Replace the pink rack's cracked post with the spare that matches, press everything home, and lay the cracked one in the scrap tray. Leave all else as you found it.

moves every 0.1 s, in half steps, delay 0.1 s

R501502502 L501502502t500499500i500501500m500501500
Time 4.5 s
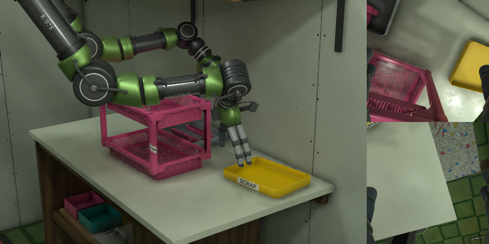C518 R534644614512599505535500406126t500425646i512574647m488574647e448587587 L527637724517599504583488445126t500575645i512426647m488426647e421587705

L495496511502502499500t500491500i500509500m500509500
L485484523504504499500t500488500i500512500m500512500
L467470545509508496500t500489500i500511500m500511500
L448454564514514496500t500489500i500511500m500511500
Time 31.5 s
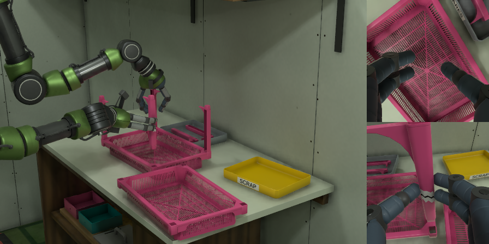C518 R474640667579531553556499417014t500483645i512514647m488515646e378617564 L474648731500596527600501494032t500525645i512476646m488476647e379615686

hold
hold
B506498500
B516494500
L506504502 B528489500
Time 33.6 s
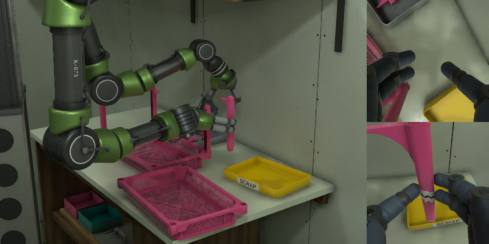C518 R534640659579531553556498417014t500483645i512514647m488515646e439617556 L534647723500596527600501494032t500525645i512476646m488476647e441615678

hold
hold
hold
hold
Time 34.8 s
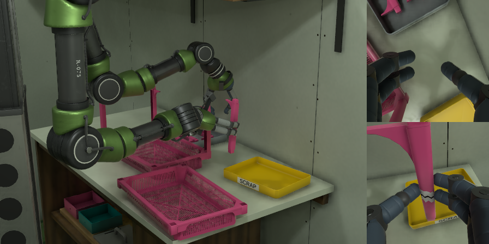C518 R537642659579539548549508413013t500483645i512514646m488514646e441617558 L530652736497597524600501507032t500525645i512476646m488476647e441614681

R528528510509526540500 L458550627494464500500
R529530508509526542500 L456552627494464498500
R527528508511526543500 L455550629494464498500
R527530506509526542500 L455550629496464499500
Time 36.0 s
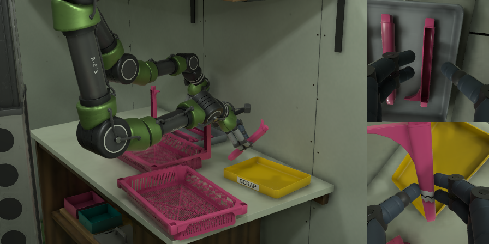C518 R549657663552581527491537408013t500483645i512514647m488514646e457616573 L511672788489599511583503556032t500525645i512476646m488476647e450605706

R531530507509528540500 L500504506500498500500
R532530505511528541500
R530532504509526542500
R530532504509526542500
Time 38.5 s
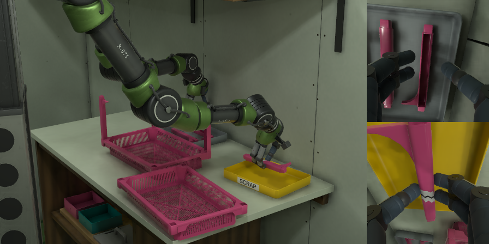C518 R563673666493594532425516436013t500483645i512514647m488514646e486604590 L510673789489599511582503557032t500525645i512476646m488476647e450605706

hold
hold
R502520499500496500500
R502536501500494500500
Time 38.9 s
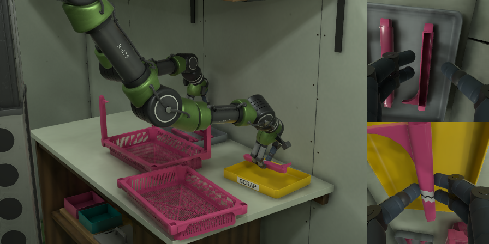C518 R563674666493594532425516436013t500483645i512514647m488514646e486604590 L510673789489599511582503557032t500525645i512476646m488476647e450605706

R502554501
R504560501
R502556499
R502546499
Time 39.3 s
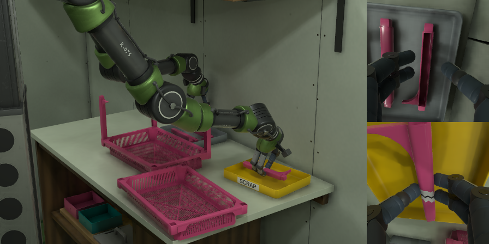C518 R563682666492594532427516434013t500483645i512514647m488514646e489601592 L510673789489599511582503557032t500525645i512476646m488476647e450605706

R502530499
hold
hold
hold
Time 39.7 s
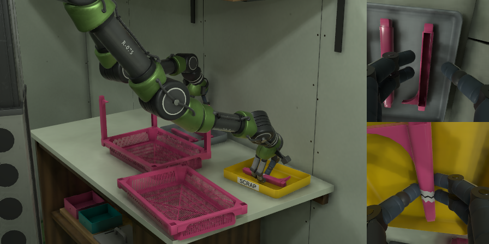C518 R563685666492594532427516434013t500483645i512514647m488514646e491600593 L510673789489599511582503557032t500525645i512476646m488476647e450605706

hold
hold
hold
R504504501
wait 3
Rt500503499i500496499m500496499 Lt500498500i500501500m500502500
Rt500499500i500499500m500499500 Lt500495499i500504499m500504499
R504504499t500499500i500502500m500502500 Lt500499500i500501500m500501500
Rt500498500i500503500m500503500 Lt500496499i500504499m500504499
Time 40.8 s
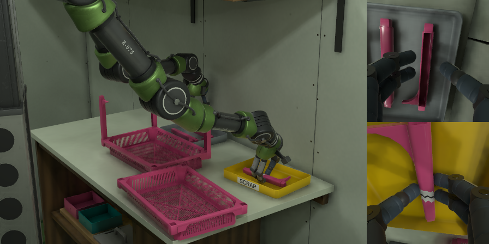C518 R563685666492594532427516434016t500482645i512515647m488515647e491600593 L510673789489599511582503557027t500522645i512478646m488478646e450605706

Rt500497500i500504500m500504500 Lt500501501i500500501m500500501
Rt500493500i500509500m500508500
Rt500495500
Ri500507500 Lm500499500
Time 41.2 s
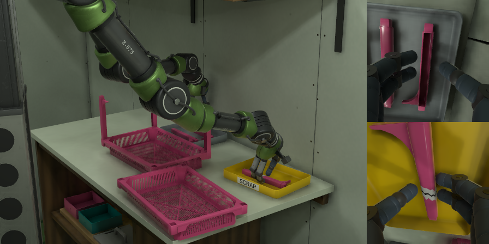C518 R563685666492594532427516434028t500476645i512521646m488522647e491600593 L510673789489599511582503557027t500523646i512478647m488478647e450605706

Ri500506500
hold
R503498497 L502510501
R504486493 L497522503
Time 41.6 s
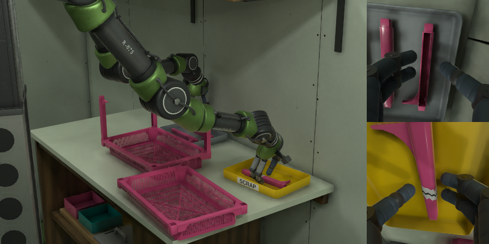C518 R563685666492595532427516434031t500476645i512525646m488524647e491600593 L510673789489599511582503557028t500523646i512478647m488478647e450605706

R507470490 L492538506
R507456483i500499501 L492548506
R507454481i500498500 L492552506
R507458483 L495550505
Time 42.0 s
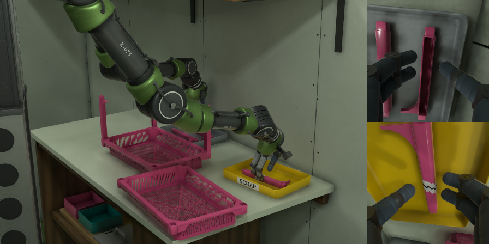C518 R564679664493594532427517434032t500476645i512525647m488524647e488603590 L509679790489599510582503557028t500523646i512478647m488478647e450604708

R506472487 L496544505
L497538503
L499528502
L500518500
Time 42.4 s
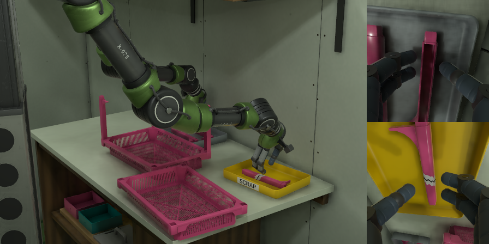C518 R564675663492594532427516434031t500476645i512524646m488524647e487604589 L508685790489599510582503557028t500523646i512478647m488478647e451603710

hold
hold
hold
Lt500495500i500505500m500505500
Lt500494500i500506500
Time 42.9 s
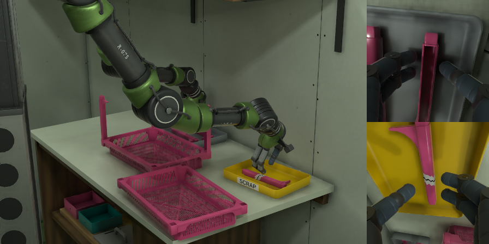C518 R564675663492594532427516434031t500476645i512524646m488524647e487604589 L508686790489599511582503557026t500522646i512479647m488478647e451603710

Lt500494500i500506500m500506500
Lt500494500i500506500m500506500
Lt500494500i500506500m500506500
Lt500499500i500501500m500506500
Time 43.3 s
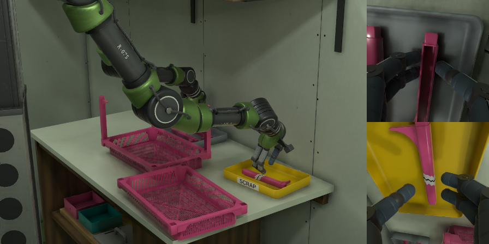C518 R564675663492594532427516434031t500476645i512524646m488524647e487604589 L508686790489599510582503557015t500516647i512485648m488484647e451603710

Lt500496498i500504498m500503499
Lt500492496i500507497m500505497
Lt500487494i500510496m500507496
Lt500488495m500508497
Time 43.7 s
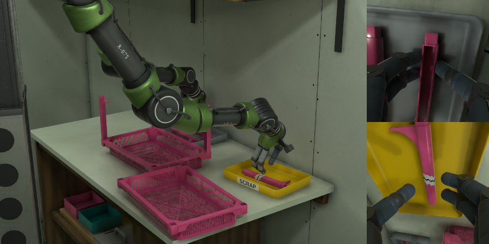C518 R564675663492594532427516434031t500476645i512524646m488524647e487604589 L508686790489599510582503557013t500515645i512485647m488484646e451603710

hold
L504496501m500509497
L504490501
L502476501
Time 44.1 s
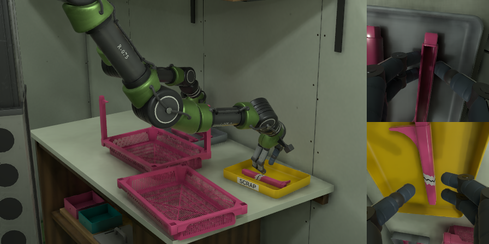C518 R564675663492594532427516434031t500476645i512524646m488524647e487604589 L508686790489599511582503557013t500515645i512485647m488484646e451603710

L502464499
L502458499
L501462498
L501474498
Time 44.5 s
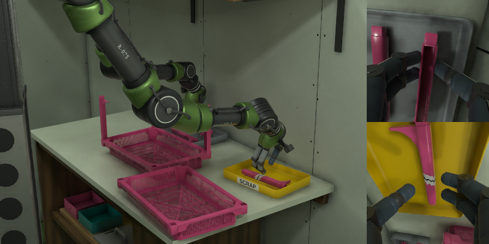C518 R564675663492594532427516434031t500476645i512524646m488524647e487604589 L508679790489599511582503557013t500515645i512485647m488484646e450604708

hold
hold
hold
hold
R498500499501496496500 L505484491498502501500
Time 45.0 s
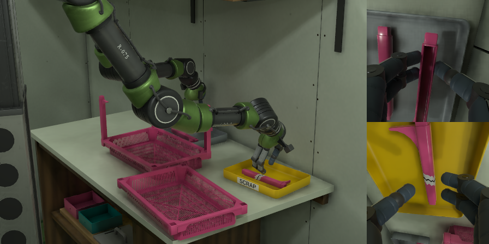C518 R564675663492594532427516434031t500476645i512524646m488524647e487604589 L508678790489599511582503557013t500515645i512485647m488484646e449605708

R492496500503494490500 L505466481494502500500
R479492500505490481500 L507436467487504501500
R469486500506488473500 L507414454481506501500
R461482499506486464500 L508394444477508502500
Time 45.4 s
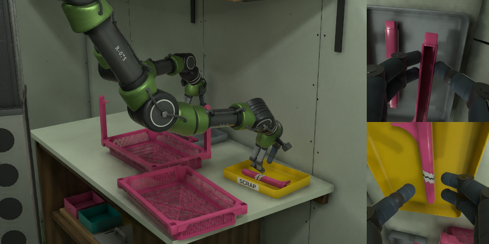C518 R562673663499594533431524431031t500476645i512524646m488524647e481607586 L508669786489599506583506555013t500515645i512485647m488484646e448606706

R456478500508484459500 L507384438475510501500
R454476500508482457500 L508380436475510501500
R454476501511482455500t500499500 L508380436475510501500
R454476500509482455500 L508378436473510501500
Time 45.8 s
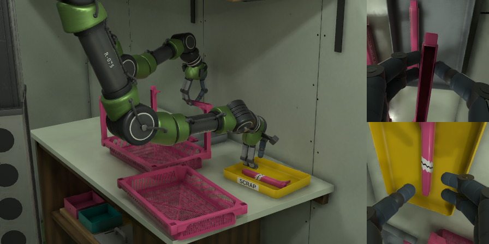C518 R555669663517591538446541427031t500475645i512524646m488524647e468613579 L509651776489599493586513549013t500515645i512485647m488484646e448606705

R454478500509482455500 L510380436473508501500
R454476500509482455500 L509384438475508501500
R452478499511482455500 L508394442477508502500
R452478499509480455500 L507416454481508501500t500490497i500511496
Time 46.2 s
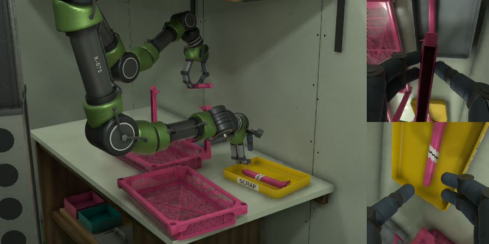C518 R547664664537581546468557424032t500475645i512524646m488524647e457616572 L510630765488597480588520542013t500515645i512485647m488484646e451604707

R454478500509482455500 L505438466485506502500
R454478500509482455500 L505464481
R456478500509482455500
R457478498509482455500
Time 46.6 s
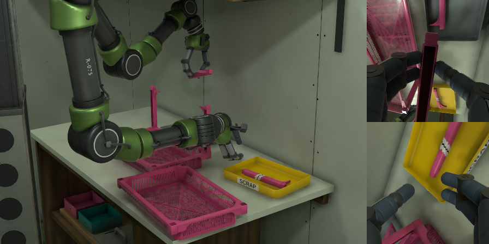C518 R539660664550568554491566425032t500475645i512524646m488524647e449617565 L510624762487596475589522540013t500515646i512485647m488485646e453603709

R457476498509482455500
R457478498509482455500 L502502499
R457478498509482455500
R458476501509482453500
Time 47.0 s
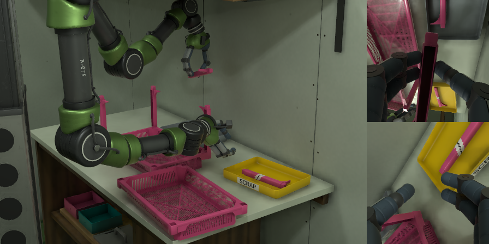C518 R533656664558554561512568428032t500475645i512524646m488524647e443617560 L510624762487596475589522540013t500515646i512485647m488485646e453602709

R456476500509480453500
R456476500509480453500
R457478498511482455500
R459478499511482455500
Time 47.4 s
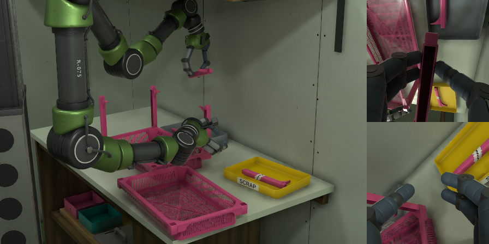C518 R525651664563533570539565435032t500475645i512524646m488524647e440617557 L510624762487596475589522540013t500515646i512485647m488485646e453602709

R459478499511482455500
R459478499509482455500
R459478499509482455500
R458478501509482455500
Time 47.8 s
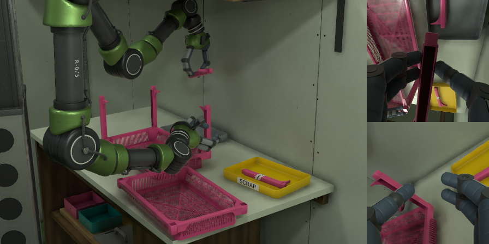C518 R518647665562513578560555442032t500475645i512524646m488524647e439617555 L510624762487596475589522540013t500515646i512485647m488485646e453602709

R458478501509480455500
R458478501509480455500
R461478499509482455500
R465480500508484459500
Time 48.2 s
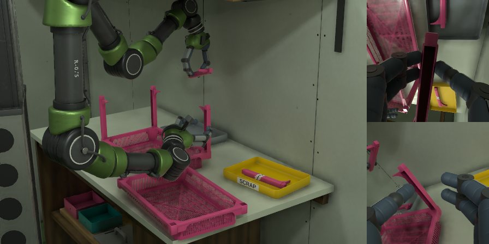C518 R511643665555497583576542451032t500475645i512524646m488524647e439617556 L510624762487596475589522540013t500515646i512485647m488485646e453602709

R469484500505486466500
R479490500505488476500
R487494501502492484500
R494498500
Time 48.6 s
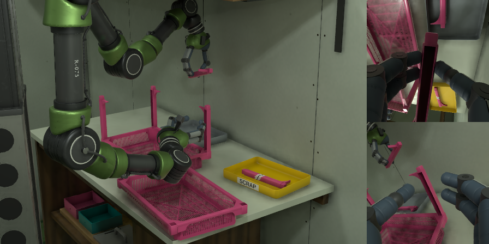C518 R507640665548486586585530457032t500475645i512524646m488524647e439617556 L510624762487596475589522540013t500515646i512485647m488485646e453602709

R498500499501498496500
hold
hold
hold
hold
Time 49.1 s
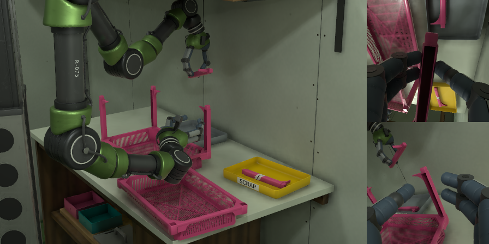C518 R506640665547485587586529458032t500475645i512524646m488524647e439617556 L510624762487596475589522540013t500515646i512485647m488485646e453602709

hold
hold
R502502499
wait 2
B497501500
B489504500
R501502498 B476509500
B463513500
B452517500
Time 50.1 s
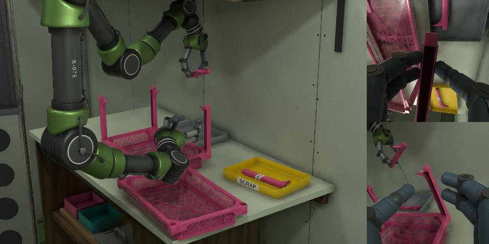C518 R501640666547485587586530458032t500475645i512524646m488524647e430617557 L505624762487596475589523540013t500515646i512485647m488485646e444603710

B445519501
B440521501
B439521500
B442521500
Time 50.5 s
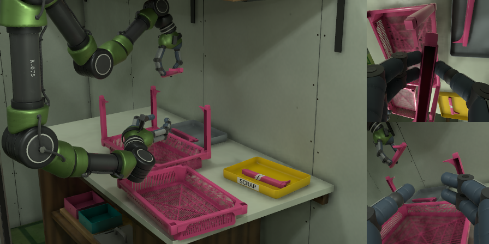C518 R471640668547485587586529458032t500475645i512524646m488524647e404617560 L475623765487596475589522540013t500515646i512485647m488485646e418603713

B447519500
B453517500
B462514500
B474510500
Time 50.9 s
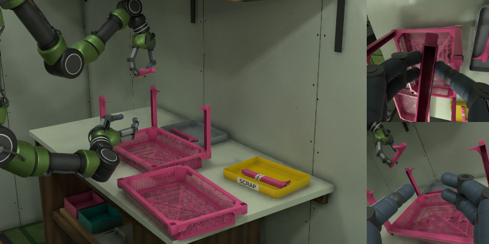C518 R451639671547485587586529458032t500475645i512524646m488524647e383617562 L455623768487596475589522540013t500515646i512485647m488485646e396602715

B487505500
hold
hold
hold
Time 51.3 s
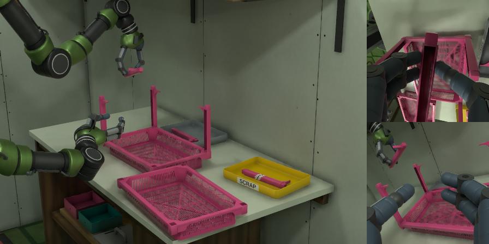C518 R447640672547485587586529458032t500475645i512524646m488524647e379617563 L451624769487596475589523540013t500515646i512485647m488485646e393603716

L496500501
hold
hold
hold
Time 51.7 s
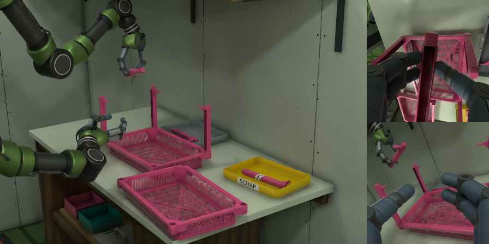C518 R446640671547485587586529458032t500475645i512524646m488524647e379617562 L450624768487596475589522540013t500515646i512485647m488485646e393603716

hold
hold
hold
hold
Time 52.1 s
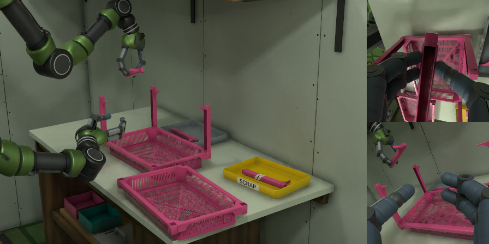C518 R447640671547485587586529458032t500475645i512524646m488524647e379617563 L451624768487596475589522540013t500515646i512485647m488485646e393603716

hold
R506500516 L503508488494504500500
R512498530 L506514471489508501500
R522494546 L510524444480516505500
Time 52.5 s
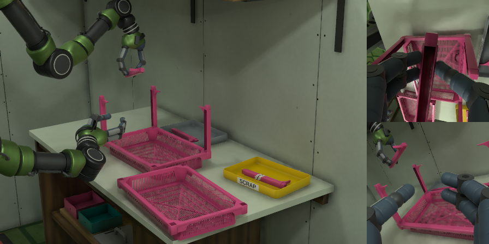C518 R447640672547485587586529458032t500475645i512524646m488524647e380617563 L451624767487596474589523539013t500515646i512485647m488485646e393603715

R527494551 L513534425472522504500
R526494547 L514540408465526507500
R519496537 L514544400463528506500
R512498522 L513544396461528506500
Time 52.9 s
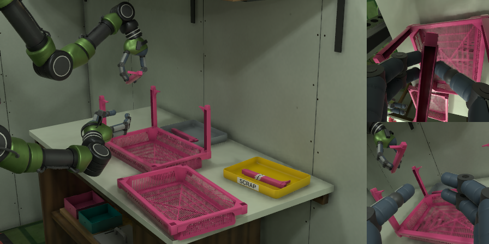C518 R451638680547485587586529458032t500475645i512524646m488524647e385617568 L452630753479589460593531522013t500515646i512485647m488485646e393604712

L514544394461530506500
L515544394461530506500
L516546392459530507500
L516546392459530507500
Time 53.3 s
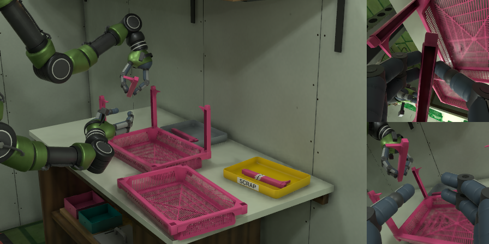C518 R451638681547485587586529458032t500475645i512524646m488524647e386617569 L454635737470580448593536502013t500515646i512485647m488485646e394605708

L514546392459528507500
L514546392461528506500
L515544394461528506500
L514542398463528506500
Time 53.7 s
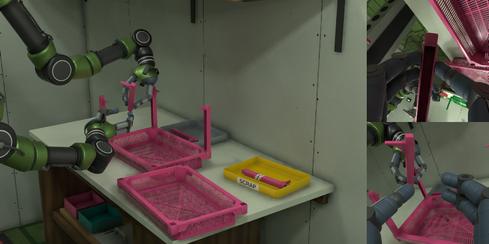C518 R451638681547485587586529458032t500475645i512524646m488524647e386617569 L456642720458566438590537479013t500515646i512485647m488485646e397605705

L514538408465526505500
L511532426474520503500
L508524448480514503500
L504514470
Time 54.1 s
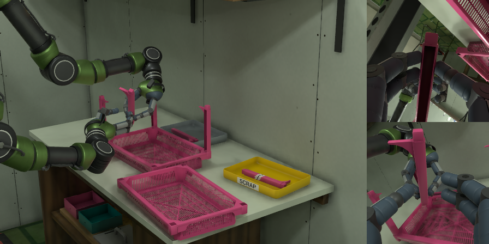C518 R452638681547485587586529458032t500475645i512524646m488524647e386617569 L458648704447553434585534459013t500515646i512485647m488485646e401604702

hold
hold
hold
L501502502
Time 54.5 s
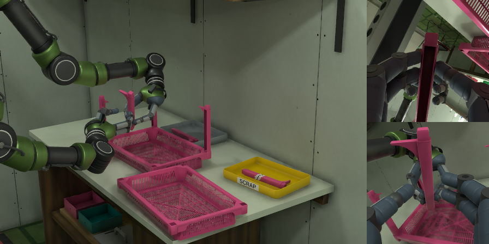C518 R451638681547485587586529458032t500475645i512524646m488524647e386617569 L458648702446551433584534457013t500515646i512485647m488485646e401604702

hold
hold
R501502504
R498500506 L500502506
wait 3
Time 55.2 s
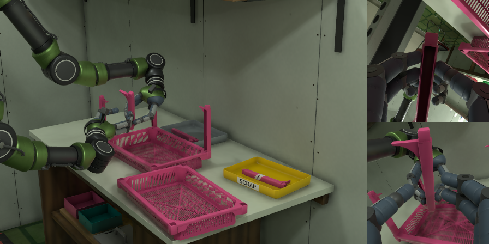C518 R451638681547485587586529458032t500475645i512524646m488524647e386617569 L458648703446551433584534457013t500515646i512485647m488485646e401604702

hold
R506500516499502502500
R514498531499504504500
R521496543
R526494549499504502500
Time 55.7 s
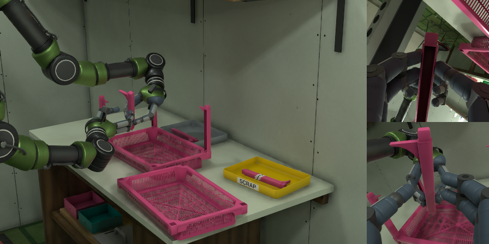C518 R453637686549486586585530457032t500475645i512524646m488524647e387617571 L458648703446551433584534457013t500515646i512485647m488485646e401604702

R525494544
R521496537
R514498525
hold
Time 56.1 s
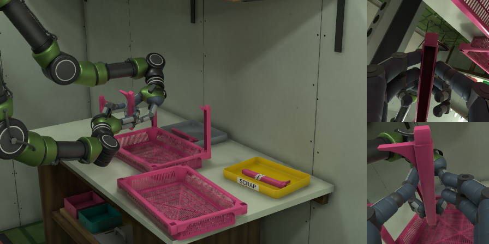C518 R456637691550486586584530456032t500475645i512524646m488524647e391617576 L458648703446551433584534457013t500515646i512485647m488485646e401604702

hold
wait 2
Rt500504500i500495500m500495500
hold
Rt500504500m500495500
